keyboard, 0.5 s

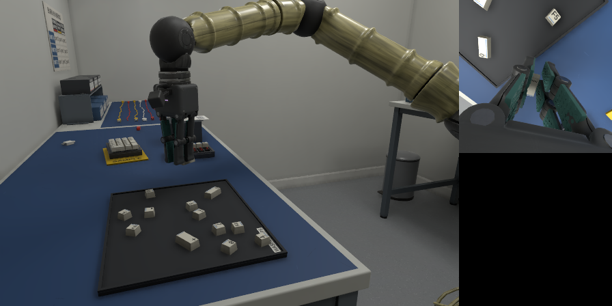R -111 192 646, 0 100 0, -79 0 61, 14. Camera 1129, 0 28 96, 100 1 0

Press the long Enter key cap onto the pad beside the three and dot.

> f1 w150 e20 x14
